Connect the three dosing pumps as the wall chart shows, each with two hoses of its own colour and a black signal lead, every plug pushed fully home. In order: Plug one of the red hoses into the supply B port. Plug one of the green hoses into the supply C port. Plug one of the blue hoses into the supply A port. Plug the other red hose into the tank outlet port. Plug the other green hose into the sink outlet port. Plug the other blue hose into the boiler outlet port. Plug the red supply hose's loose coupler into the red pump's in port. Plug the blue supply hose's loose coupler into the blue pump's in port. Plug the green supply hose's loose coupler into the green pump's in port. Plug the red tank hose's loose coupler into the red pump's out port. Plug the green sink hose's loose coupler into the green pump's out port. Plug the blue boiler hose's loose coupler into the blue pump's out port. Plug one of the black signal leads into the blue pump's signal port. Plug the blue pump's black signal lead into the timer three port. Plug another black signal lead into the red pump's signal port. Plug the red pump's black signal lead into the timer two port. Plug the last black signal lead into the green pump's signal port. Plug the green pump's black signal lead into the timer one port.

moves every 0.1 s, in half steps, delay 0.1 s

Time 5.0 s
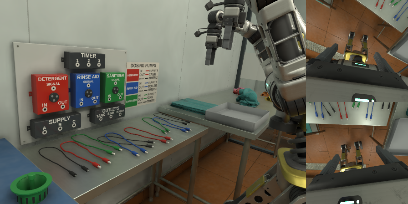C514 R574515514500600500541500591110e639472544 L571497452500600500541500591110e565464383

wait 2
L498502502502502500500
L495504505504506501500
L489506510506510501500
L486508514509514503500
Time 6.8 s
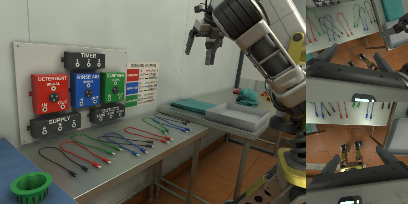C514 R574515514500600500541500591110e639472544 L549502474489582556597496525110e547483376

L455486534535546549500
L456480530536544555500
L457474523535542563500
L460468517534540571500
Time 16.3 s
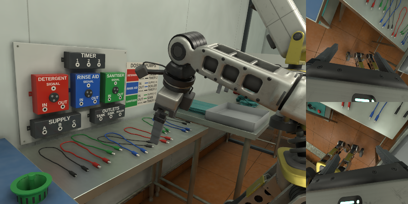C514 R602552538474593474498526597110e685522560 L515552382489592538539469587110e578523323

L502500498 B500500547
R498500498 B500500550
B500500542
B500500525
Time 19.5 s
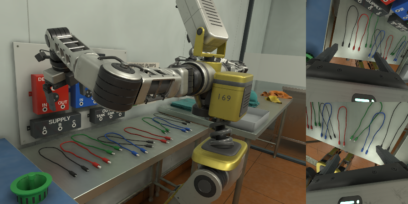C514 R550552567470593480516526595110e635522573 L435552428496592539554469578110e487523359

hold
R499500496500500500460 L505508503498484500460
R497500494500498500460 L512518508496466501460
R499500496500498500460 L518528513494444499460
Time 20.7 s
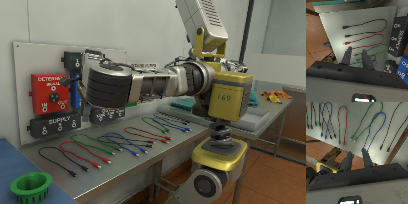C514 R550552566470593479516526595030e635522573 L446570436484598512443481580030e481524363

L528544520489410496500
L530546519481408497500e438524563
L530544521473406496500e431530583
L528542520464406494500
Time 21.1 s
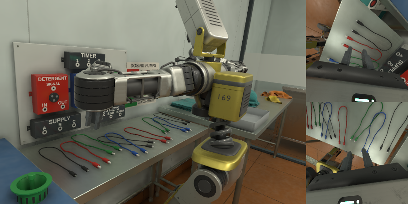C514 R550552566470593480516526595030e635522573 L454581441488599490402490520030e467531378

L530546519462408488500e444534599
L530546519464408482500e459510580
L530546519470410479500e473504559
L527556518481418481500e491522530
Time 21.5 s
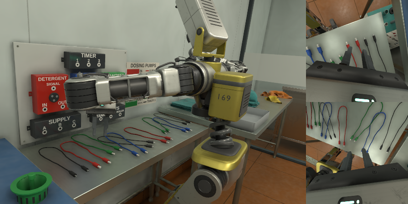C514 R550552566470593479516526595030e635523573 L460591446515592463411496454030e457535395

L523568516491432485500e502532510
L514564510499456492500
L507550505501478496500
L502530502
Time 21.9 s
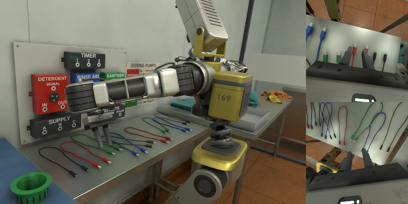C514 R550552566470593479516526595030e635522573 L464604448539587469438500421030e458541397

L500514502
L500504500500500502500
hold
hold
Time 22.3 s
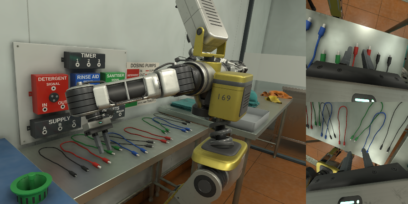C514 R550552566470593479516526595030e635522573 L464607449540587470440500420030e458541397

hold
L500524498
L499548496
L499550496
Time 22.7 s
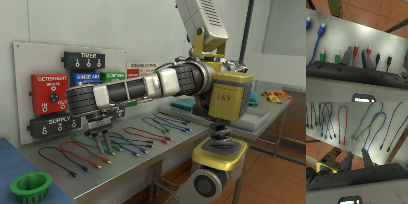C514 R550552566470593479516526595030e635522573 L464610448540587470440500420030e458543397

L500536500
L500520500
L500510500500500500470
hold
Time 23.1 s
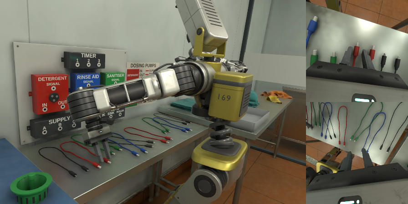C514 R550552566470593479516526595030e635522573 L464617448540587470440500420030e458545398

hold
hold
L500496500
L500480500
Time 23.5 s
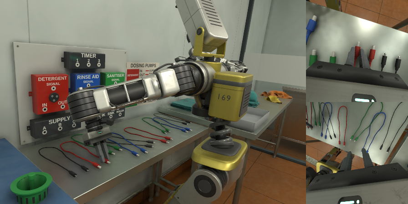C514 R550552566470593479516526595030e635522573 L464617448540587470440500420014e458545398

L500458500
L500428500
L498404502500502500500
L485392507500510500500
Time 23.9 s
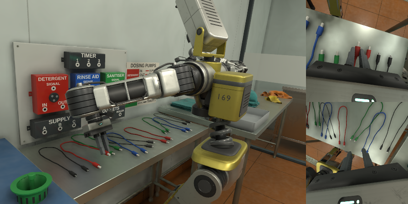C514 R550552566470593479516526595030e635522573 L464606448539587470440500420014e458542396

L470396515500522500500e484454523
L446436527502540502500e476450551
L425480539505556505500e475450567
L421508540514568510500e483464556
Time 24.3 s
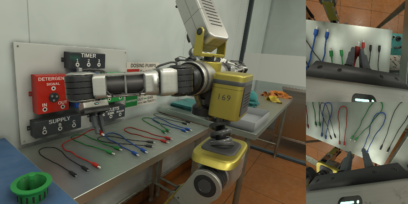C514 R550552566470593480516526595030e635523573 L453589454528588462420500440014e454530405

L427516537524576512500e494480523
L436516531534582510500
L446514527540586508500
L451512524541590501500
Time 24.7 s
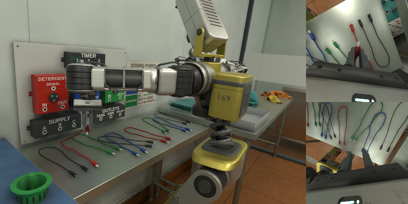C514 R550552566470593479516526595030e635523573 L441591460505596472401501488014e453527407

L455512524536590496500
L459510523525590494500
L461510521515592495500
L463510520502594502500
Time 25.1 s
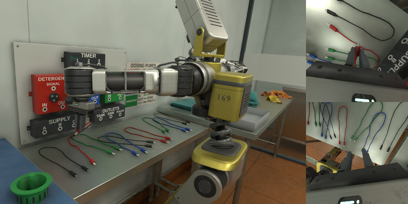C514 R550552566470593479516526595030e635523573 L430594466497600496420500560014e455529400

L465510520492594512500
L467512520486594525500
L469510519488594535500
L470510517492592540500
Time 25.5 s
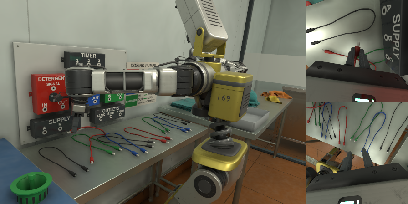C514 R550552566470593479516526595030e635523573 L423596470478597496479499598014e454530404

L470510517499592543500
L473510519504590536500
L477510518506584525500
L482508513507566515500
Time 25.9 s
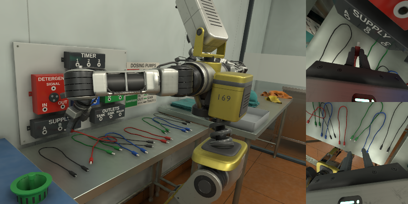C514 R550552566470593479516526595030e635523573 L417599474458588521544500590014e457531395

L487504508503544508500e509494478
L494502503502524502500e503494493
L498500502500510500500
hold
